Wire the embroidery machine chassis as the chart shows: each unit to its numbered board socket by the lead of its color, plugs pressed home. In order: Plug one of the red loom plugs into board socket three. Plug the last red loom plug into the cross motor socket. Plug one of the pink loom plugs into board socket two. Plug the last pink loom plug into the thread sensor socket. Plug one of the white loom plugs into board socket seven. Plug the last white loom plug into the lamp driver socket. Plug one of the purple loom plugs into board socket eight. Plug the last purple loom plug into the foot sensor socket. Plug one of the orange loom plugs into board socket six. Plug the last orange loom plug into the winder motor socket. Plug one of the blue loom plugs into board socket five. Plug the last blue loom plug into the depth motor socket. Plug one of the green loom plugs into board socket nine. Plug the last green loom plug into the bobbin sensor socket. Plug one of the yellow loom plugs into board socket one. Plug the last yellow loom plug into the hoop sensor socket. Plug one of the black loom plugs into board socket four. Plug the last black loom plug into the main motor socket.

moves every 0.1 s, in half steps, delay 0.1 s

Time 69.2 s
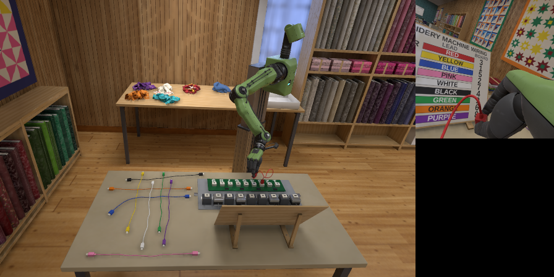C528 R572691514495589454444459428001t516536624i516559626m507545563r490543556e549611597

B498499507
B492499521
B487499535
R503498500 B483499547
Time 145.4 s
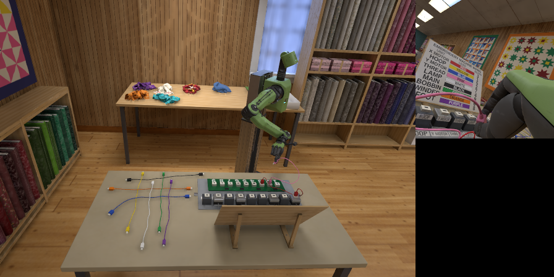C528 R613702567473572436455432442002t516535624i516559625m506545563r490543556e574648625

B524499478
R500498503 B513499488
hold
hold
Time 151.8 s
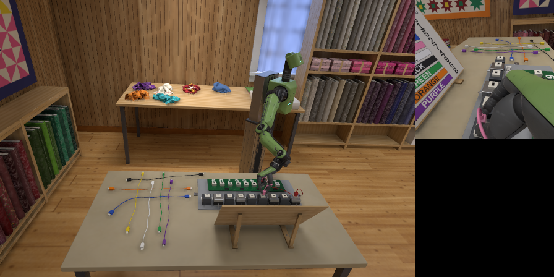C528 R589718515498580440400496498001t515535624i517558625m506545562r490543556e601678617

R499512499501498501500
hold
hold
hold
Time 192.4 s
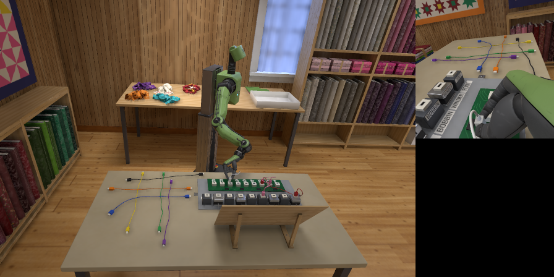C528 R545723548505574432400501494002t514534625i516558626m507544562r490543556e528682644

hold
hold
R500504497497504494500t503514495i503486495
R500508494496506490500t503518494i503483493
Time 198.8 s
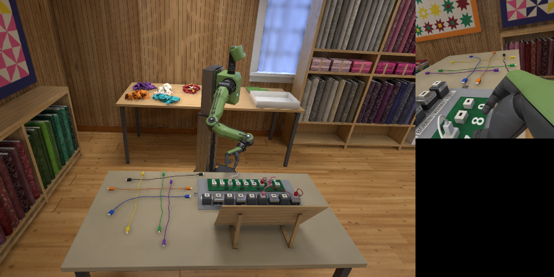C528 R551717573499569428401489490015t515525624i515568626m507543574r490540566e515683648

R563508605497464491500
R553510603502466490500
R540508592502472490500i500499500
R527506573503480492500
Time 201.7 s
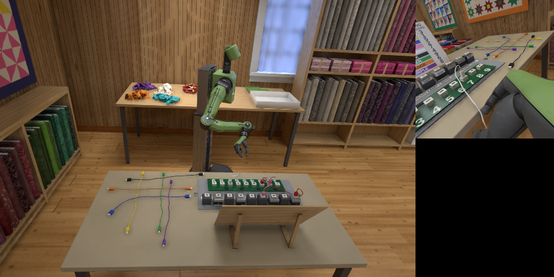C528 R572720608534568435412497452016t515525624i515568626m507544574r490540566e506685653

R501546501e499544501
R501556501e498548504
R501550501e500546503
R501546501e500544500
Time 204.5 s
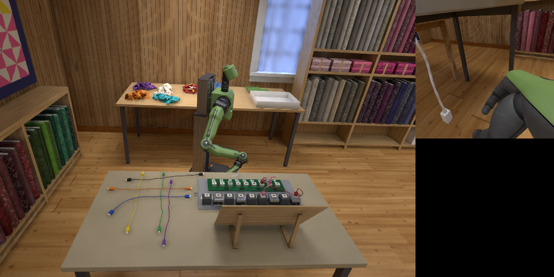C528 R560786609514581443403499475016t515525624i515568626m507544574r490540566e509736663

hold
R501500501
hold
hold
R500500500
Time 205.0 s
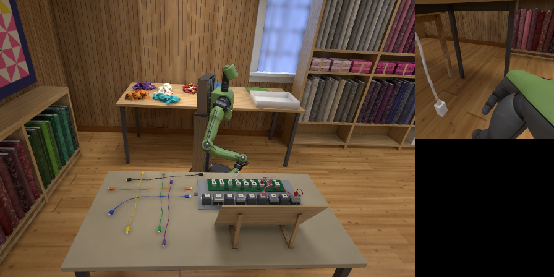C528 R559789609512582445403499476016t515525624i515568626m507544574r490540566e511739665

R499500499
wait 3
R506500478496514496500
R513498455493526490500
R516498447495524491500
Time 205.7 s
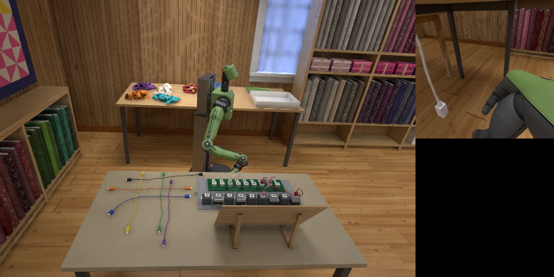C528 R560789607511582443402500480016t515525624i515568626m507544574r490540566e512739665

R510498449497514494500
R504496469499506499500
hold
hold
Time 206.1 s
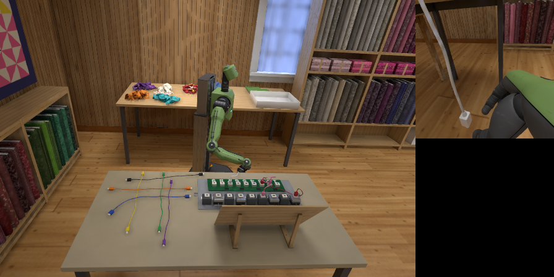C528 R562789597508580440400504492016t515525624i515568626m507544574r490540566e521739662

hold
R506492486501500501500
R512486475504498504500
R511488473
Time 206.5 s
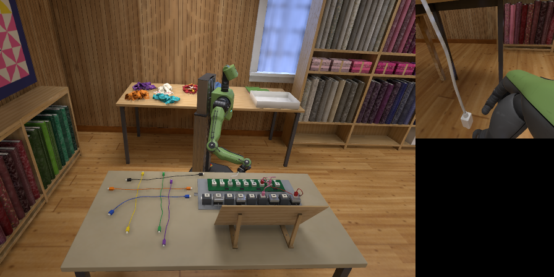C528 R562788596507580440400503492016t515525624i515568626m507544574r490540566e522739662

R505494476501500501500
R502498484500500500500
hold
hold
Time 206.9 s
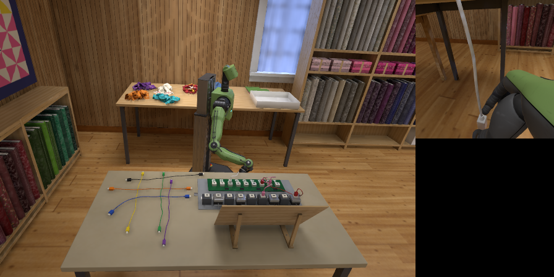C528 R564786591507581442400503492016t515525624i515568626m507544574r490540566e526737660

Rt500504500i500495500
Rt500505500i500494500
Ri500494500
Rt500504500i501494500
Rt500504500i501494500
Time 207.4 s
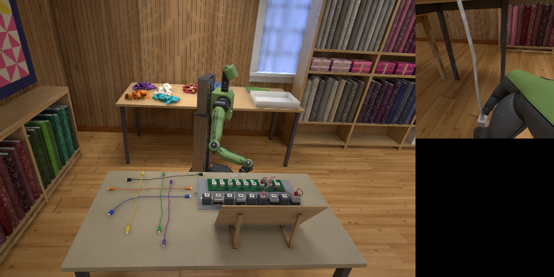C528 R564786591507581442400503491009t515530624i515563626m506544574r490540566e525737660

Rt500504500i501494500
Rt500502500i500495500
Rt501504499i501494498m500500499r500500499
Rt501510497i502490496m500500497r500500497
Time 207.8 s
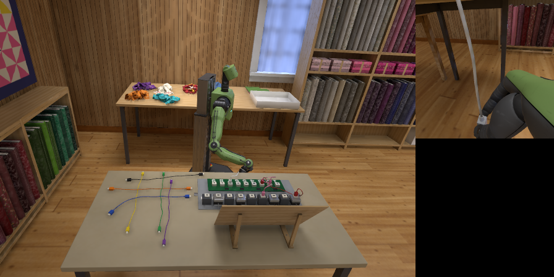C528 R564786591507581442400503491004t515532625i516558627m506544575r490540566e525737660

Rt501514495i502487494
Ri502488495m500500497r500500497
Rt501514496i502486495m500500497r500500497
Rm500500497
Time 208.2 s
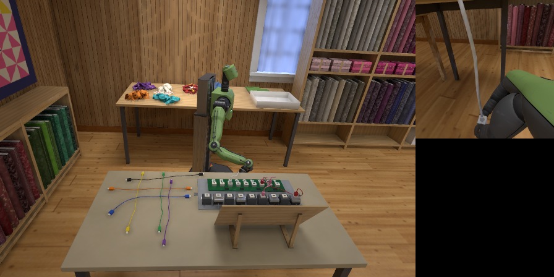C528 R564786591507581442400503491002t515533624i516557625m507544571r490540563e525737660

Rm500500497r500500497
hold
R500498506m500500497r500501497
R501490527497498500500
R497476547494492503500m500500497r500501498
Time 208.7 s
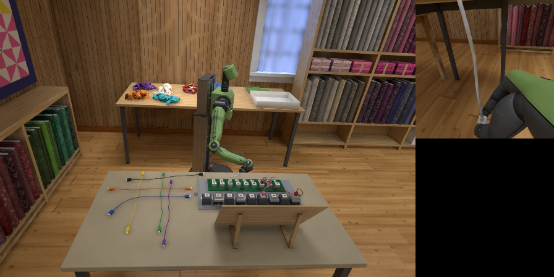C528 R564786592507581442400502492002t515533624i516557626m507544567r490541559e525737660

R492446541493478510500
R489424521492464521500m500500497r500501499
R494416500493458528500
R503418486495456532500
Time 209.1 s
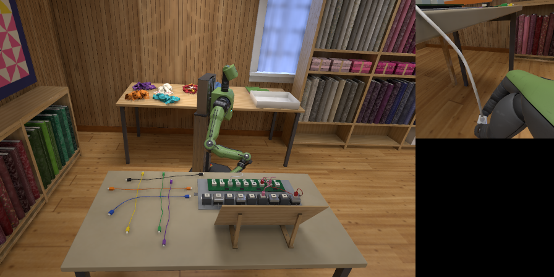C528 R563775599510579439403494476003t515533624i516557626m507544564r490542557e514733659

R510422485495456535500
R514426489495456535500
R520432495493458537500
R524436499495458538500
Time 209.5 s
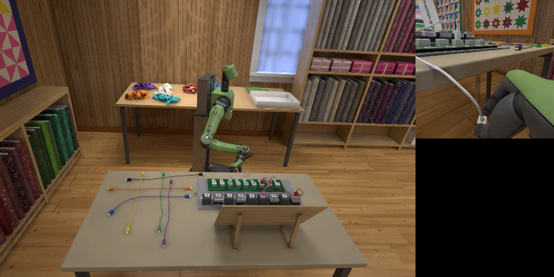C528 R564758596510579439421470447002t515533624i516557626m507544563r490542556e508719651

R527442505496460539500
R529448511496462539500
R529454516496462539500
R529460519495464538500
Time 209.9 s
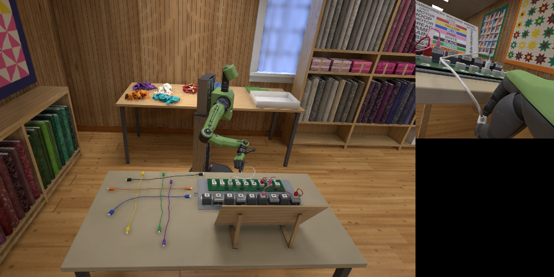C528 R570745597506579439453448428002t515533624i516557626m507544563r490542556e507704644

R526468519495470532500
R522478518496476525500
R512490510498486516500
hold
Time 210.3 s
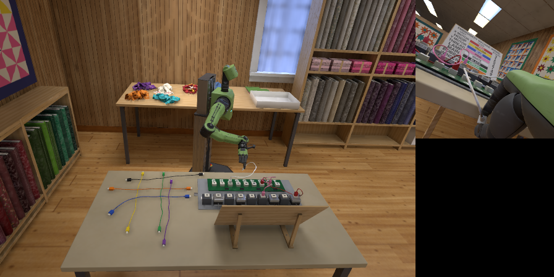C528 R575738601501578437485438423002t515533624i516557626m507544563r490542556e509692641

R500500500
hold
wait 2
R500492500e499496501
R500482500e499486501
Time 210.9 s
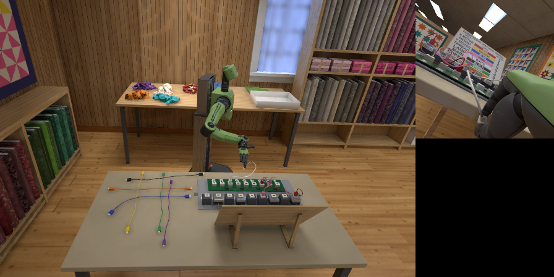C528 R575738602500578437488437423002t515533624i516557626m507544563r490542556e509691641

R499468501e500470500
R499458501e500460500
R500448500e500458500
R500444500e500458500
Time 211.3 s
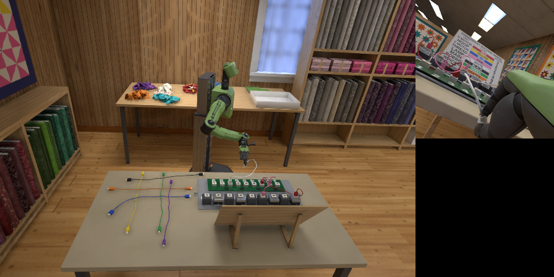C528 R575732602500578437488437423002t515533624i516557626m507544563r490542556e509685641

R499446501t502514496i502487495m500501500r500501499e500458500
R499454501e500456500
R497454500e500456500
R497454500e500456500
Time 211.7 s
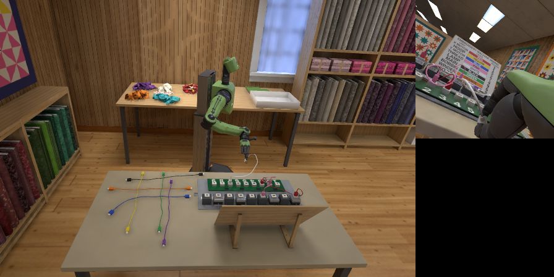C528 R576720602499577437488437423003t515533624i516557626m507545563r490543556e509676641

R499454499e500456500
R497454500e500456500
R497454500e500456500
R499454501e500456500
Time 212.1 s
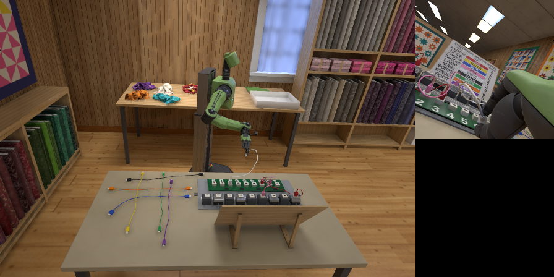C528 R576710602499577437488437423003t515533624i516557626m507545563r490543556e509666641

R500454500e500458500
R499456499e500458500
R497466500e500456500
R499478501e500468500
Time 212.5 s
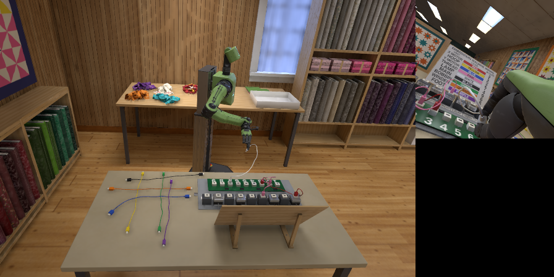C528 R576701602499577437488437423003t515533624i516557626m507545563r490543556e509656641

hold
hold
hold
hold
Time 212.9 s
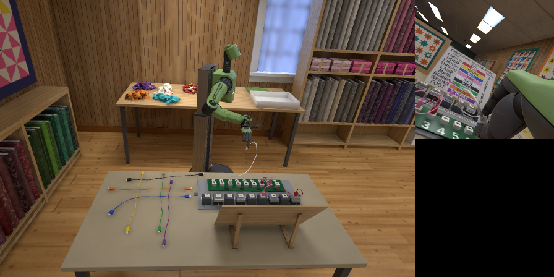C528 R575698602500578437488437423003t515533624i516557626m507545563r490543556e509652641

hold
B503500498
B511500493
B522500489
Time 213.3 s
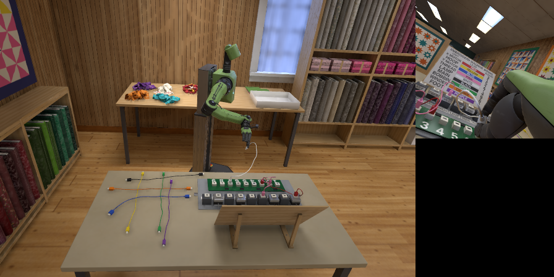C528 R574698601499578437487437423003t515533624i516557626m507545563r490543556e509652641

B532500488
R506502497 B542500485
B550500479
B557500474
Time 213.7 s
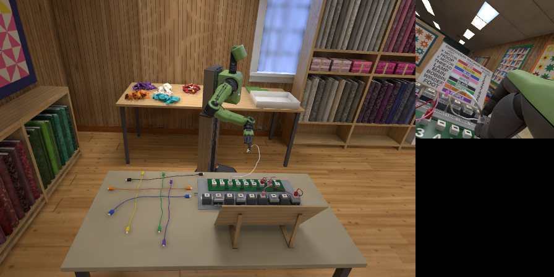C528 R578698593495578437482437424003t515533624i516557626m507545563r490543556e514652638

B562500469
B564499465
R500500500 B566499463
B566499464
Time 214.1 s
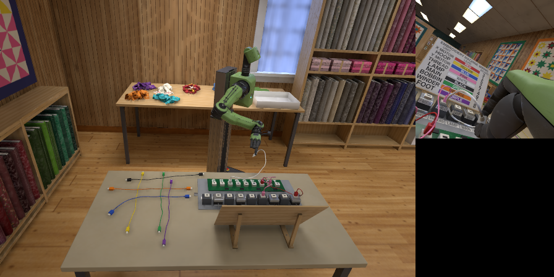C528 R585698579488578438474437427003t515533624i516557626m507545563r490543556e526652630

B563499464
B559499465
B553499468
B545500473
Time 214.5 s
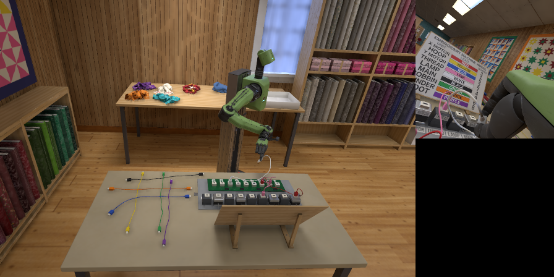C528 R590698564482578440467437430003t515533624i516557626m507545563r490543556e537651621

B537500478
B527500482
B517500488
hold
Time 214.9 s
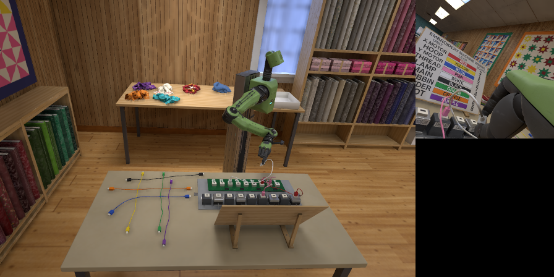C528 R592698555478578441462437432003t515533624i516557626m507545563r490543556e543652615

hold
hold
hold
hold
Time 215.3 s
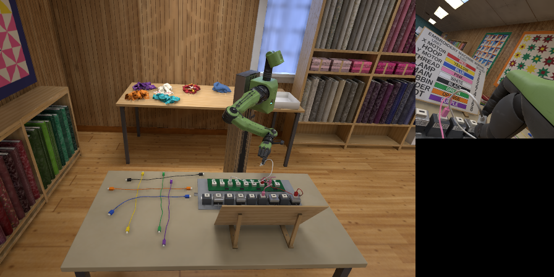C528 R592698556478577441462437432003t515533624i516557626m507545563r490543556e543652615

R501500499
hold
hold
hold
